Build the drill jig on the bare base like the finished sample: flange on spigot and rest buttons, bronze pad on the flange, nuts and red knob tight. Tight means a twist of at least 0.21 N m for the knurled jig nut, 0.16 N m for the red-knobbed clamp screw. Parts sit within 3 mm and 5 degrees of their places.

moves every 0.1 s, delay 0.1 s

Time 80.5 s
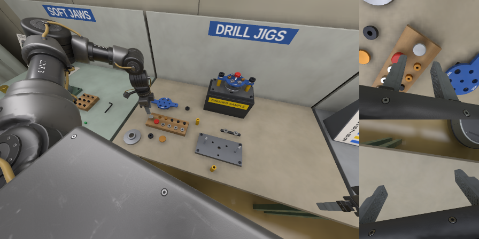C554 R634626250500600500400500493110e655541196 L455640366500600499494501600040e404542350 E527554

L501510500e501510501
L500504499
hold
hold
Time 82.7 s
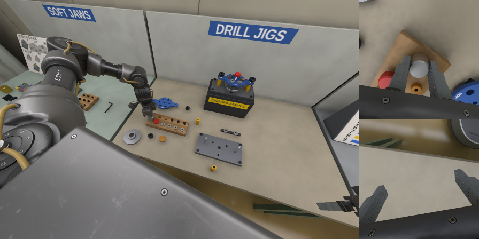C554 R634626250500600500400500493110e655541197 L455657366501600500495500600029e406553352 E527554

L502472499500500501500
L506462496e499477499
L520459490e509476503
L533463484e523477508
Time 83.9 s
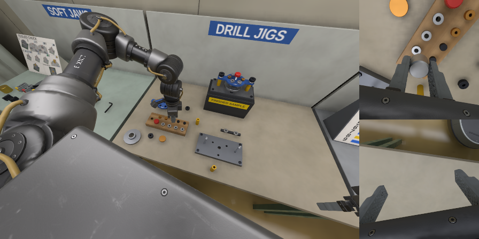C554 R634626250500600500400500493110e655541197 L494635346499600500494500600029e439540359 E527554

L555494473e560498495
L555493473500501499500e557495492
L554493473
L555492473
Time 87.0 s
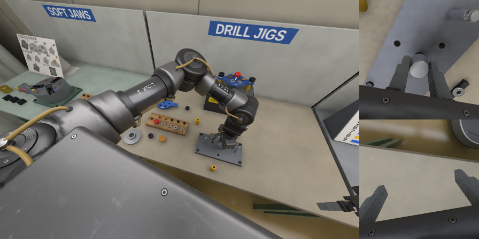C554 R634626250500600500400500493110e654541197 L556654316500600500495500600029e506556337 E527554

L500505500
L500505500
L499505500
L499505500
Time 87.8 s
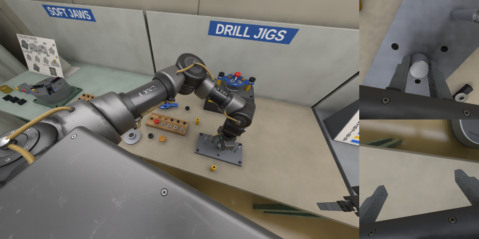C554 R634626250500600500400500493110e654541197 L556659316500600500495500600029e506559336 E527554

L499501500500500500500
hold
hold
L499501500500500500510
L499501500500500500509
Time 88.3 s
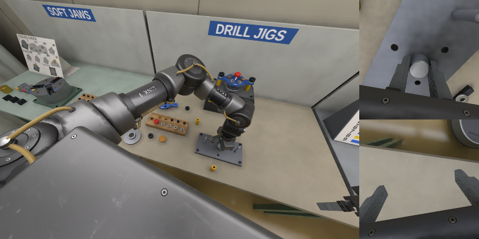C554 R634626250500600500400500493110e654541197 L556659316500600500495500600029e506560336 E527554

hold
L500500500
L501496500
L500490500
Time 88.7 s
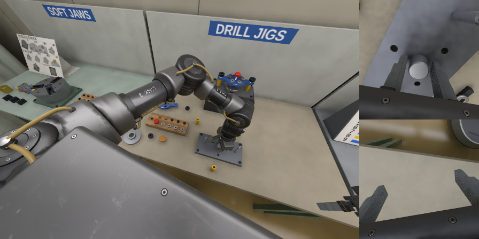C554 R634626250500600500400500493110e655541197 L556659316500600500495500600038e506560336 E527554

L499481500
L498470501500501500500e498474504
L494460505500504500500
L486454512500509500500
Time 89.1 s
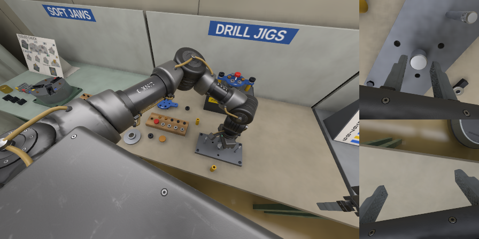C554 R634626250500600500400500493110e655541197 L555651317500600500496500600038e506556337 E527554

L475460520500515501500
L465471529500522501500
L457484534500526501490
L454493538500528500500
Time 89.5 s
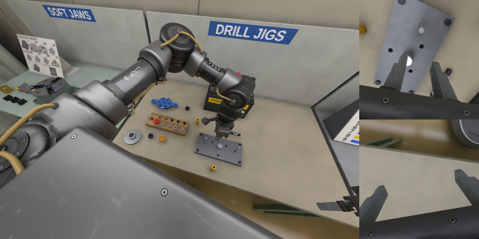C554 R634627250500600500400500493110e654541197 L545638325500600500518500598038e497542344 E527554

L454498538499529500500e454488521
L454500538500529500500e454488518
L454500537500529500500e455490515
L454500537500529500500e454491513
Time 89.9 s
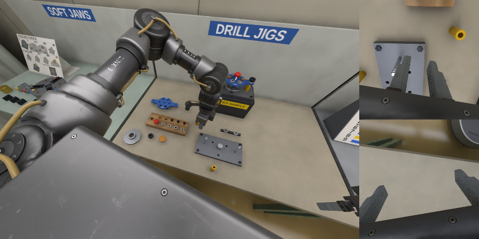C554 R634626250500600500400500493110e655541197 L528637339500600500553500585028e479537352 E527554

L456504536500528500500e456494511
L459511533500525500500
L468520526500520500500
L479528518500513500500
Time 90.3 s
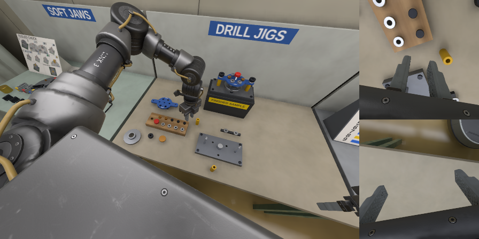C554 R634626250500600500400500493110e655541197 L512639352500600500579500562028e463535357 E527554

L489529510501507500500
L496525503
L499516501
hold
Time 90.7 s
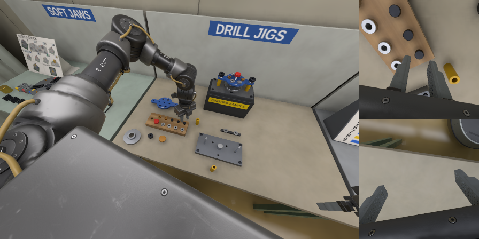C554 R634626250500600500400500493110e654541196 L508649356500600500584500554028e458542358 E527554

hold
hold
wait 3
L501500499
hold
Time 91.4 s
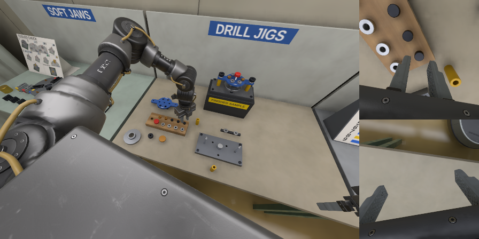C554 R634626250500600500400500493110e655541197 L508650356500600500584500554028e459543358 E527554

hold
hold
L499504500
L499509500
L499515501500500501500
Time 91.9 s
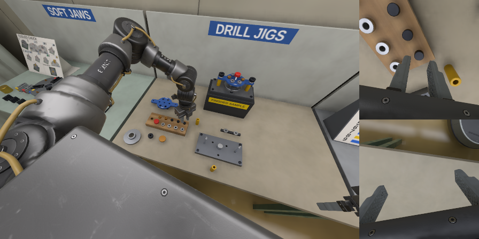C554 R634626250500600500400500493110e655541197 L508651356500600500584500554028e459544358 E527554

L500518501e500520502
L500517500
L500514500
L500507500
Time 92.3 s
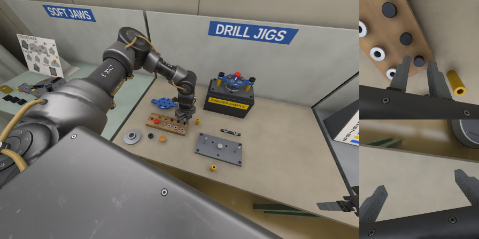C554 R634626250500600500400500493110e654541197 L508657356499600500584501554028e459550358 E527554

hold
hold
L500500500500500500472
hold
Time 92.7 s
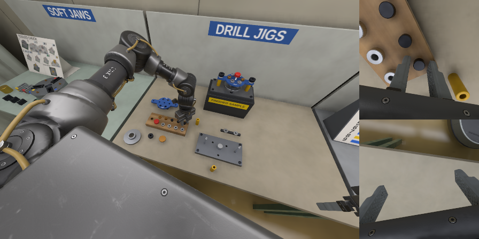C554 R634627250500600500400500493110e655541197 L508659356499600500584500554028e460552358 E527554

hold
hold
hold
hold
L500494500
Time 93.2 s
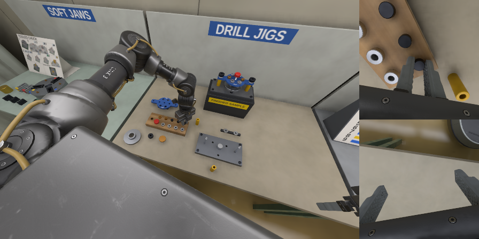C554 R634626250500600500400500493110e655541197 L508659356499600500584500554016e460552358 E527554

L500485500500500499500
L501470499
L503458496
L510452488499501500500
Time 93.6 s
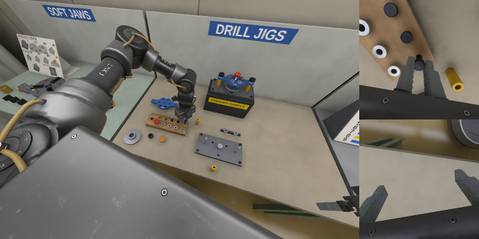C554 R634626250500600500400500493110e655541197 L508652355500600500584500554016e458548358 E527554

L518453479499502500500e513467494
L529464468500503500500e526474492
L535478460500503501500e539483489
L539490455499504501500
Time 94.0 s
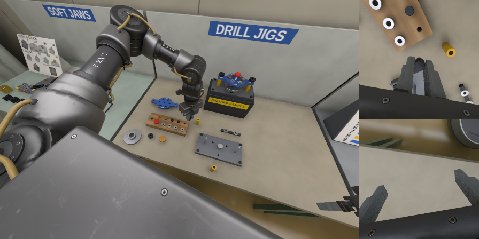C554 R634626250500600500400500493110e655541197 L516636347501600500585499552016e462536357 E527554

L541496454499504500500
L542499453500504500500
L541500454500503500500
L541499453500503500500e550502476
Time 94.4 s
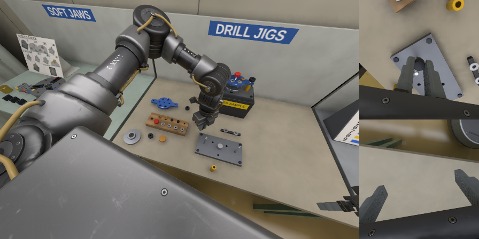C554 R634626250500600500400500493110e655541197 L531634329500600500588500548016e480535351 E527554

L540501454500504499500e547502474
L537508457500504499500
L533517462500503500500
L525526472499502500500
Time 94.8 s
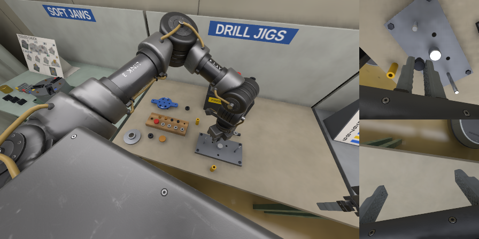C554 R634626250500600500400500493110e654541197 L546636313500600500590500544016e498537342 E527554

L517533481
L508537491500501499500
L503538495
L501531499
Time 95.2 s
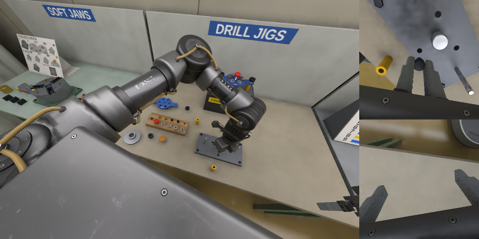C554 R634626250500600500400500493110e654541197 L552648306500600499591500542016e508547335 E527554

L500523499
L500512500
hold
hold
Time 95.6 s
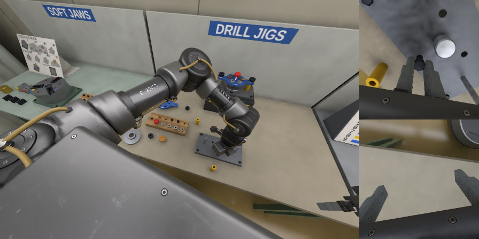C554 R634626250500600500400500493110e654541197 L553656305500600500591500542016e509554334 E527554

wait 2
L500500500
L500501500
L500503500
L500504500e503501498
L500505500e502500498
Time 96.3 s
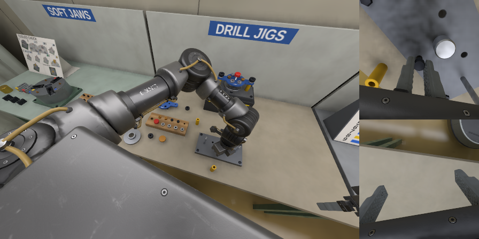C554 R634626250500600500400500493110e654541197 L553657306500600500591500542016e509555334 E527554

L500505500
L499505500
L500505500
L500505500
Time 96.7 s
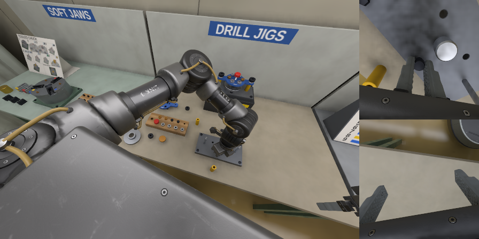C554 R634626250500600500400500493110e655541197 L553659306500600500591500542016e510556334 E527554

L500505500
L500504500
hold
L500501500
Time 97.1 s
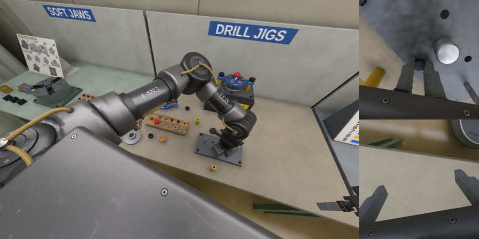C554 R634626250500600500400500493110e655541197 L553661306500600500591500542016e510557334 E527554

hold
hold
L500500500
hold
hold
hold
L500500500500500500510
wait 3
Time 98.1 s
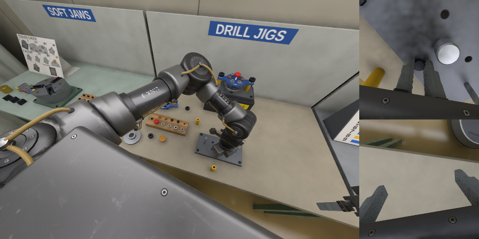C554 R634626250500600500400500493110e655541197 L553661306500600500591500542021e510557333 E527554

L499498500
L499492500
L499482501501500500500
L499468501
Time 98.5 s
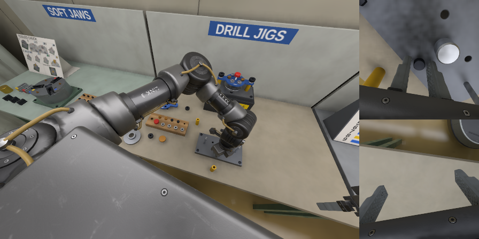C554 R634626250500600500400500493110e655541197 L553660306500600500591500542026e510557334 E527554

L496457504
L489452511
L479456520
L468468530e464469524
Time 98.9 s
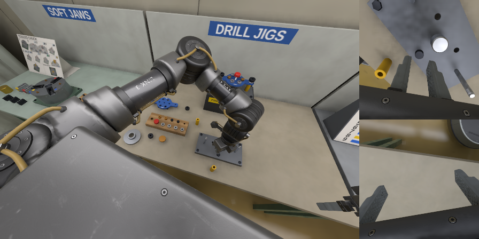C554 R634627250500600500400500493110e654541197 L551645307500600501591499542026e506546337 E527554

L461483537
L458494541
L457501541
L457502542
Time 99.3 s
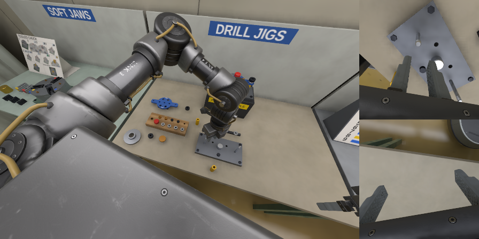C554 R634626250500600500400500493110e655541197 L538637320500600501591499542026e492537346 E527554

L457503542
L456503542e451498517
L457503542e451497514
L457503542e452497511
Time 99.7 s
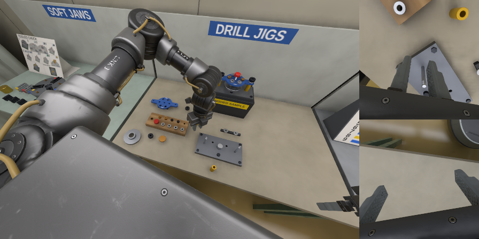C554 R634626250500600500400500493110e655541197 L522638336500600500591500542026e472537354 E527554

L457504542e454499508
L459506539
L463512535
L473522525
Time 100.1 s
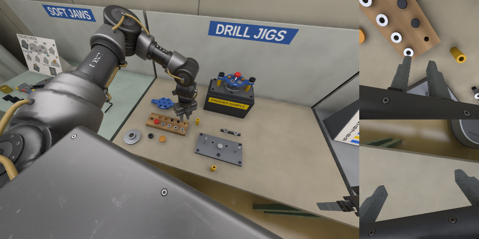C554 R634626250500600500400500493110e655541197 L506639351500600500591500542026e454536358 E527554

L484528516
L493526507e497524502
L498517503e496520502
L500508500e497513501
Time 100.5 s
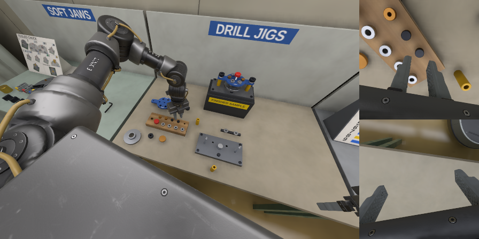C554 R634626250500600500400500493110e655541196 L498648359500600500591500542026e448543359 E527554

hold
hold
hold
L501504500
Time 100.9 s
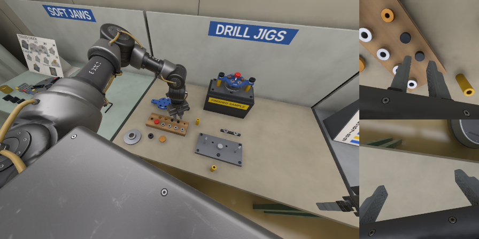C554 R634627250500600500400500493110e655541197 L498651359500600500591500542026e447547360 E527554

L501509499
L501515499
L501517500
L500517500
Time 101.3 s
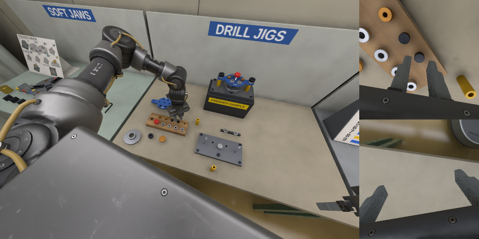C554 R634627250500600500400500493110e655541197 L498654359500600500591500542026e448549360 E527554

L500513500
L500507500
hold
L500500500
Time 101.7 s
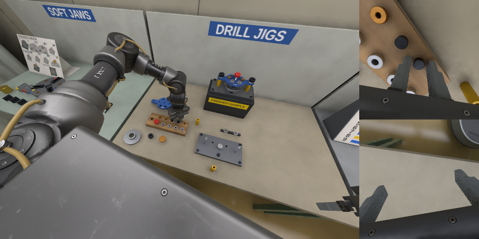C554 R634627250500600500400500493110e655541197 L498659359500600500591500542026e449553359 E527554

L500500500500500500474
hold
hold
hold
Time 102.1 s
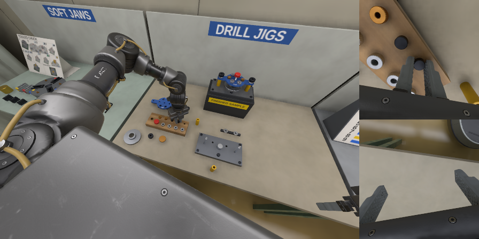C554 R634627250500600500400500493110e655541197 L498659359500600500591500542017e449553360 E527554

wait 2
L500494500
L500486499
L504473498499499500500
L509466494499497500500
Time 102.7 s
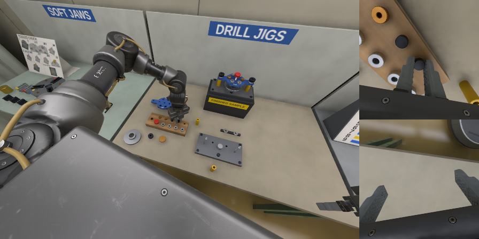C554 R634627250500600500400500493110e655541197 L498657359500600500591500542017e448552359 E527554

L524468486500494500500
L537477478500490500500e535485496
L548488472500488501500e548494494
L551495471500487500500e550501492
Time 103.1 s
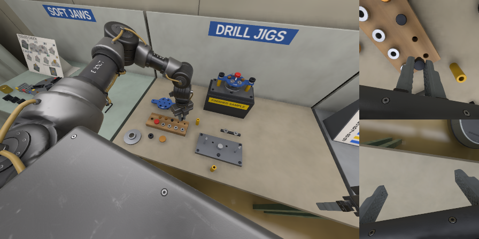C554 R634627250500600500400500493110e655541197 L506646354500600500588500548017e454545359 E527554

L552499469499487500500e551508489
L551499471500487500500e550507487
L550500470500486500500e550508484
L550499470500486500500e549504482
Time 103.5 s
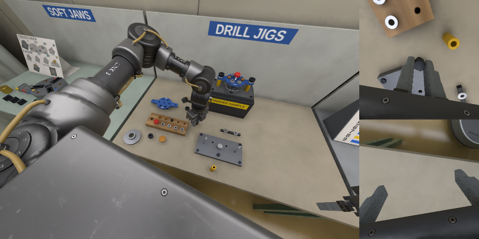C554 R634626250500600500400500493110e655541197 L525644343500600499578501563017e473546355 E527554

L552498470500487499500
L551498470500487499500
L551500470500487500500
L550500471500487500500
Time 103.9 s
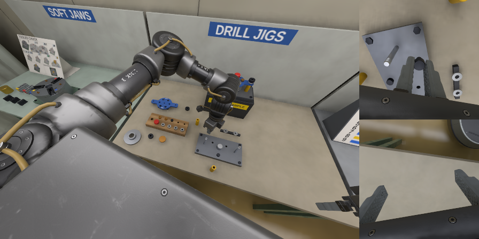C554 R634627250500600500400500493110e654541197 L544645332500600500566500575017e492549347 E527554

L547504473500488500500
L541511476500489499500
L529521482500492499500
L516529490
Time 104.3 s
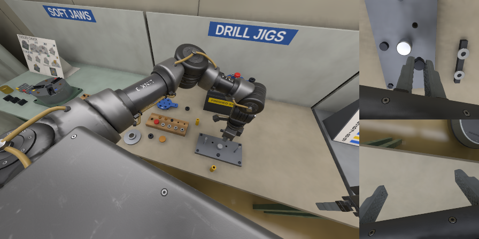C554 R634627250500600500400500493110e654541197 L563646321500600499552501585017e508553335 E527554

L506528497501498500500
L502520500
L500511500
hold
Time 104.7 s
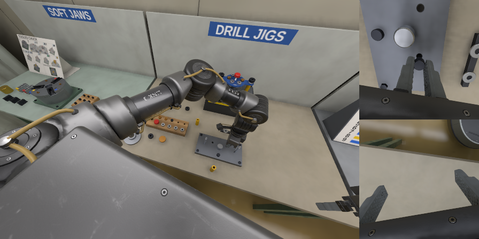C554 R634627250500600500400500493110e655541197 L567656319500600500549500587017e513561330 E527554

hold
hold
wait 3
L500501500
L500503501
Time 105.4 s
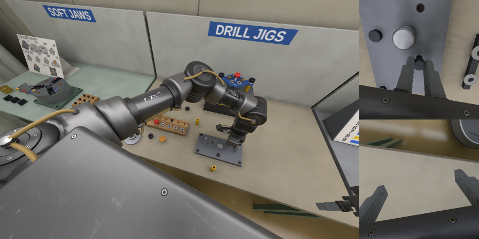C554 R634627250500600500400500493110e655541197 L567657319500600500549500587017e513562330 E527554

L500504500
L500505500
L500505500
L500505500
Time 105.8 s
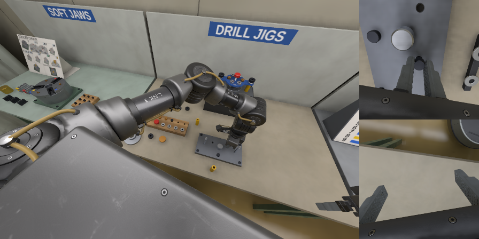C554 R634627250500600500400500493110e655541197 L567658319500600500549500587017e513563329 E527554

L500505500
L500505500
L499505500
L499504500
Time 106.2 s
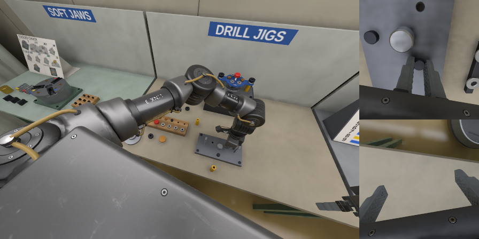C554 R634627250500600500400500493110e655541197 L567660319500600500549500587017e514564329 E527554

hold
L500501501
hold
hold
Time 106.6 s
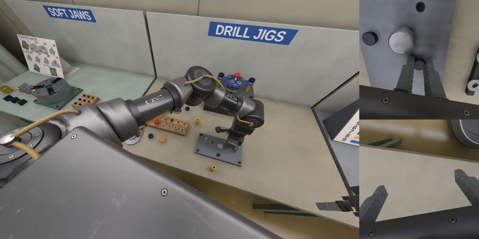C554 R634627250500600500400500493110e655541197 L567661319500600500549500587017e514565329 E527554

L500501500500500499510
hold
hold
hold
